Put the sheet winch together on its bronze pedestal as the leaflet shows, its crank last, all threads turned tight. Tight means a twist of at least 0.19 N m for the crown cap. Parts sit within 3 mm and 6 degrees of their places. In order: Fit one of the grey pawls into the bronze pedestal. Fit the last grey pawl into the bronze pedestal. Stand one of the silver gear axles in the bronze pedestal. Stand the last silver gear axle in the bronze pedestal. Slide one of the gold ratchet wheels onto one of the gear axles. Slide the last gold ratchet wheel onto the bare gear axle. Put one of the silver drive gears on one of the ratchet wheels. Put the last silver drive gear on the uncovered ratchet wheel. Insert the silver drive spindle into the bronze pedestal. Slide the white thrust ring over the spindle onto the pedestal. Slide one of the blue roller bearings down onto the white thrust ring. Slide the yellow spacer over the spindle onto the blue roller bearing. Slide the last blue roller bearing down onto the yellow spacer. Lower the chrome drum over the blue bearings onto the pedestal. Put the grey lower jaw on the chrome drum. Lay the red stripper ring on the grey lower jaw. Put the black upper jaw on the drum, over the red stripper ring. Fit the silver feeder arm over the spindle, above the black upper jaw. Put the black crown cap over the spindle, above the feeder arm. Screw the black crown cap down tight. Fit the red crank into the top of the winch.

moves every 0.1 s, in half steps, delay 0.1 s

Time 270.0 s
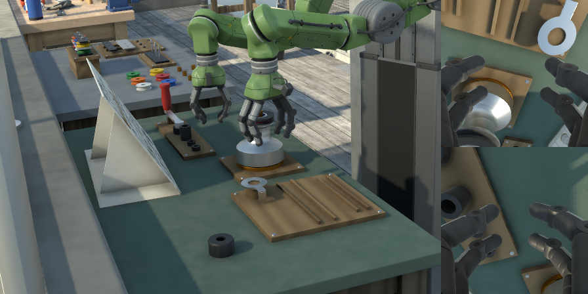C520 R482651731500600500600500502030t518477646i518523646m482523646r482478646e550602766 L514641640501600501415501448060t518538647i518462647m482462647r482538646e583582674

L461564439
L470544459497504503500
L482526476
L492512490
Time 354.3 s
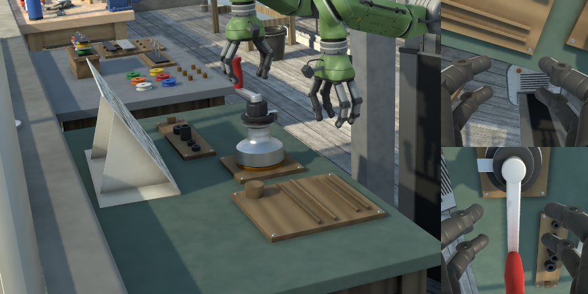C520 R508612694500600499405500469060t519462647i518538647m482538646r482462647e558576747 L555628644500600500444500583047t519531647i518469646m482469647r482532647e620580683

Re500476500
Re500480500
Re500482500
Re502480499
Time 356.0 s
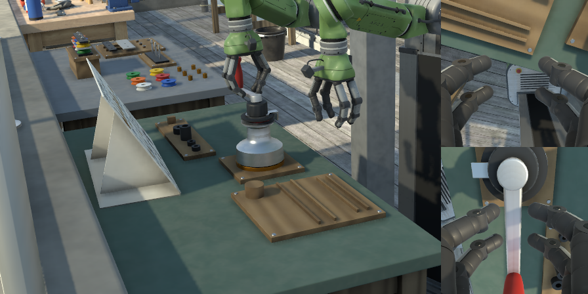C520 R508624694507599492405504469022t519481646i518518646m482519646r482481646e557586749 L555628644500600500444500583047t519531647i518469647m482469647r482532647e620580683

Rm500502501r500498501
R503502503t500496502i500506502m500506502r500494502
Rt500498501m500503501r500497500
R503498501t500504500i500496500m500496500r500506499
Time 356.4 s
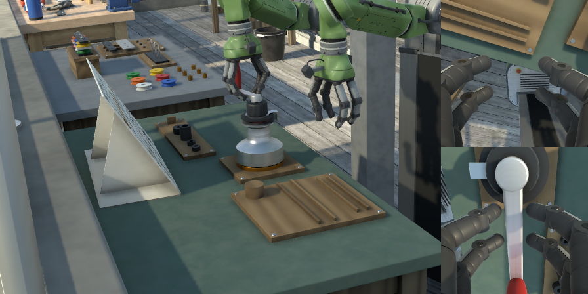C520 R508625694507599491405504469026t519479647i518521647m482521647r482479647e557587750 L555628644500600500444500583047t519531647i518469646m482469647r482532647e620580683

Rt500506500i500495500r500506500
Ri500495500m500495500r500505500
Rt500501500i500498500m500498500r500501500
Rt500511495i500484493m500484493r500516493
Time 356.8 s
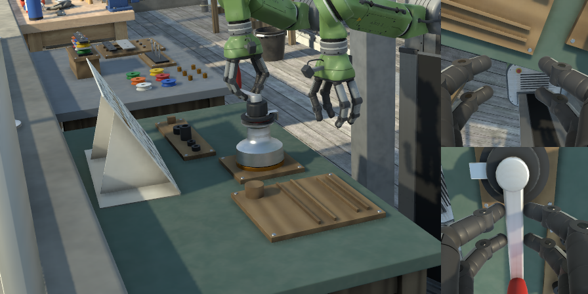C520 R508625694507599491405504469017t519484647i518516647m482517647r482484647e557587749 L555628644500600500444500583047t519531647i518469647m482469647r482532647e620580683

Rt500522488i500469483m500469483r500531483
Rt500529483i500461475m500461475r500539474
Rr500539474
Ri500461475m500461475r500538475
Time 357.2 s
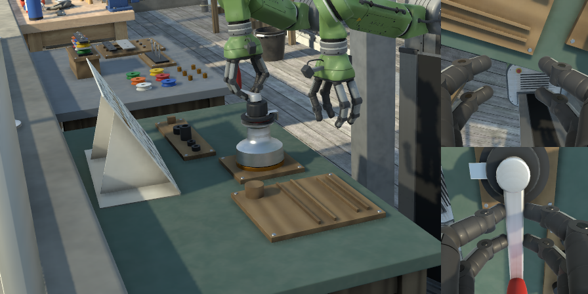C520 R508625694507599491405504469012t519487645i518514645m482514645r482487645e557587749 L555628644500600500444500583047t519531647i518469647m482469647r482532647e620580683

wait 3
R503500501500502500500
R505500503500506500500
R508500504500512500500
R509498503500516500500
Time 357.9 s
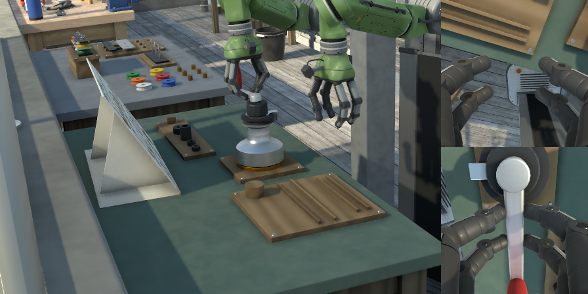C520 R508625694507599491404504472011t519487645i518514645m482514645r482487645e558588750 L555628644500600500444500583047t519531647i518469646m482469647r482532647e620580683

R509498503500518500500
R509498503500516500500
R509500503500514500500
R507500502500510500500
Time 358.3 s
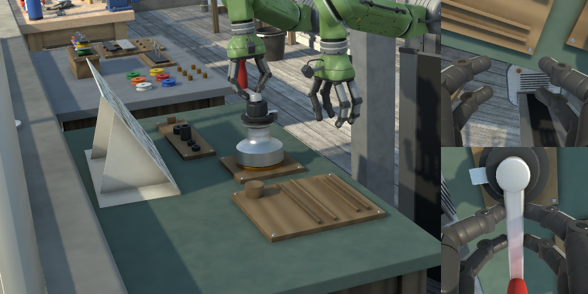C520 R510625694506599490401504484011t519487645i518514645m482514645r482487645e559589751 L555628644500600500444500583047t519531647i518469647m482469647r482532647e620580683

R503498501503504501500
R502496499505500503500
R502494499508500504500
R504492499513500506500
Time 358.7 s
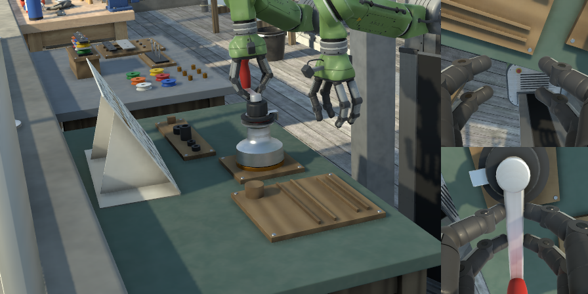C520 R510625694504600492401503487011t519487645i518514645m482514645r482487645e559589750 L555628644500600500444500583047t519531647i518469647m482469647r482532647e620580683

R506490498515500508500
R506490498515500508500
R504492499513500506500
R502494499
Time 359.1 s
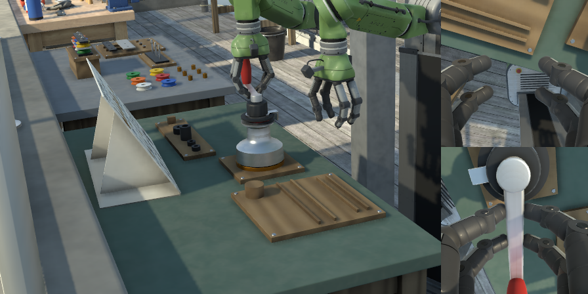C520 R511624694500600502401500487011t519487645i518514645m482514645r482487645e560585747 L555628644500600500444500583047t519531647i518469647m482469647r482532647e620580683

hold
hold
R499498503500494500500
R494498502500488500500
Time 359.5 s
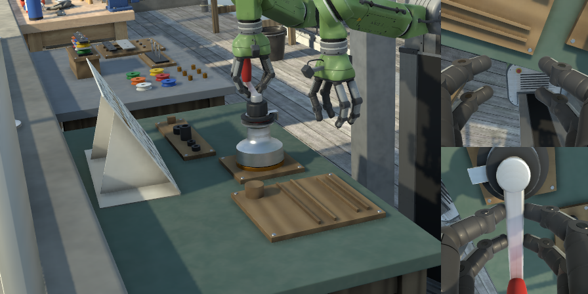C520 R511623694499600503401499486011t519487645i518514645m482514645r482487645e560585747 L555628644500600500444500583047t519531647i518469647m482469647r482532647e620580683

R494496500500482500500
R494498500500480500500
R494498500500482500500
R494498500500486500500
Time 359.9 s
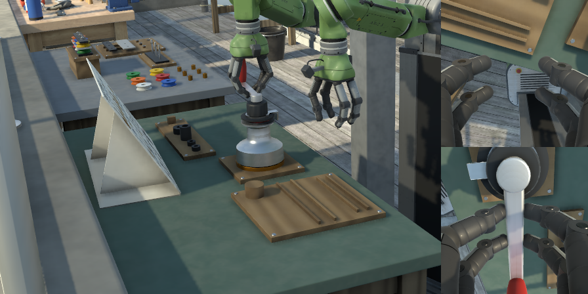C520 R509623693499600503403499474011t519487645i518514645m482514645r482487645e559584746 L555628644500600500444500583047t519531647i518469646m482469647r482532647e620580683

R498498501501492502500
R501500502
hold
R503500501
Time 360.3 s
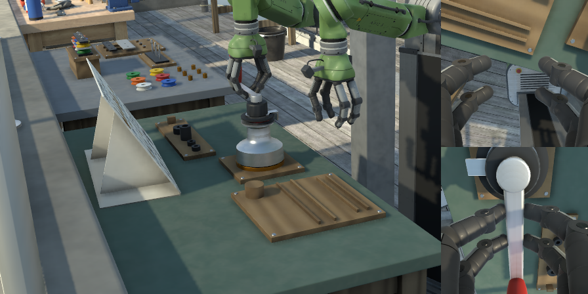C520 R508624693498600503405499469011t519487645i518514645m482514645r482487645e559584746 L555628644500600500444500583047t519531647i518469646m482469647r482532647e620580683

hold
hold
hold
R501498504497498499500
R501500504492498496500t500526486
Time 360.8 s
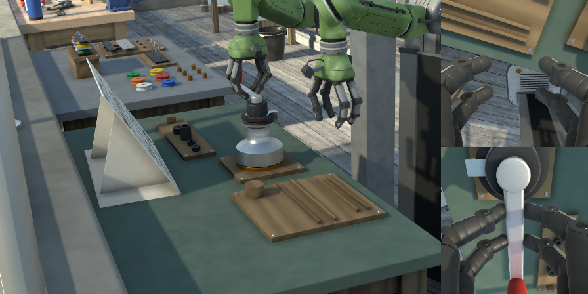C520 R508624693498600503405499469011t519487645i518514645m482514645r482487645e559585746 L555628644500600500444500583047t519531647i518469647m482469647r482532647e620580683

R499502504490500495500
R499502504491500497500
R501502504
R503500503497500499500t500520490i500469483m500469483r500530484
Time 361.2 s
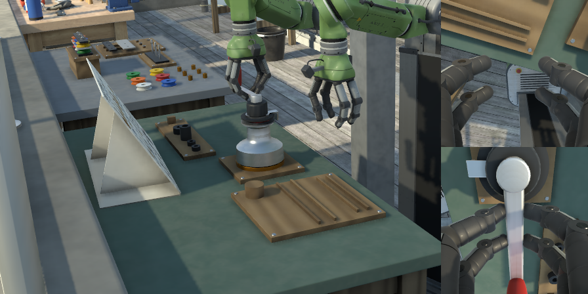C520 R508625693501600496405499468011t519487645i518514645m482514645r482487645e559587748 L555628644500600500444500583047t519531647i518469646m482469647r482532647e620580683

Rt500507497i500488496m500488496r500511496
Rt500499500i500500501m500501500r500499500
Rt500499500i500501500
Rt500499499i500501499m500501499r500499499
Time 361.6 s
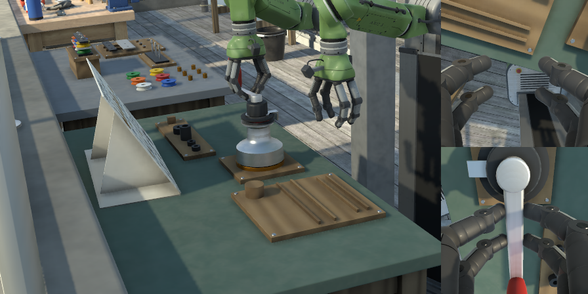C520 R508625694501600496405500469015t519485646i518516646m482516646r482485646e559587749 L555628644500600500444500583047t519531647i518469646m482469647r482532647e620580683

Rt500498499i500502499m500501499r500499499
Rt500494500i500505500m500505500r500494500
Rt500492502i500508501m500508501r500491501
hold
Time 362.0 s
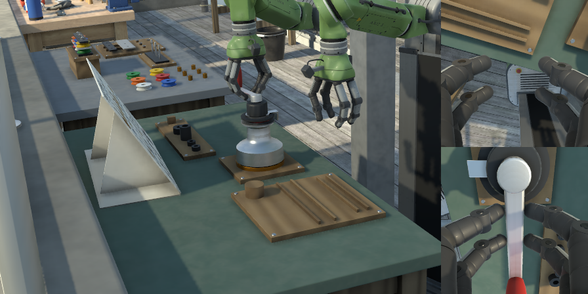C520 R508625694501600496405500469023t519480645i518519646m482519645r482481646e559587749 L555628644500600500444500583047t519531647i518469646m482469647r482532647e620580683

Rr500496501
hold
Rt500499500
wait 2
R501494502
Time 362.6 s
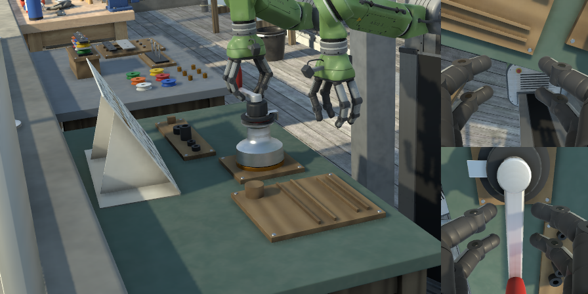C520 R508625694501600496405500469034t519475647i518525647m482524646r482475647e559587749 L555628644500600500444500583047t519531647i518469646m482469647r482532647e620580683

R501488502
R501476502
R501464502t500497500i500503500m500503500r500497500
R497452499t500492500i500508500m500509500r500492500
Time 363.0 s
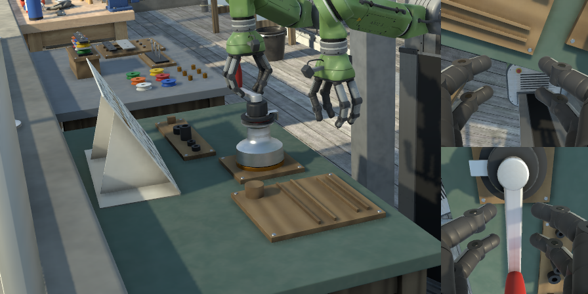C520 R508620694501600496405500469035t519475647i518525647m482525646r482475647e558584748 L555628644500600500444500583047t519531647i518469646m482469647r482532647e620580683

R490444495i500508500r500492500
R470444485503500501500
R450452474504500501500m500502500
R434462465504500501500
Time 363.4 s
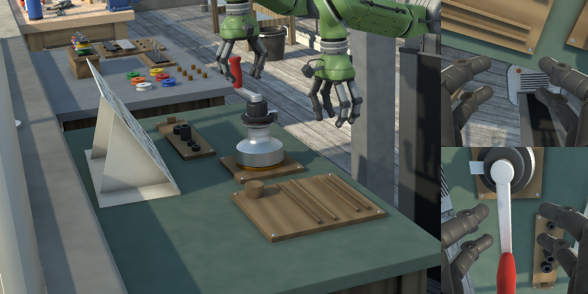C520 R502610691501600498405500469050t519467647i518533647m482533646r482467647e552575743 L555628644500600500444500583047t519531647i518469646m482469647r482532647e620580683

R429472462505500503500
R442484471
R465492482
R485496494
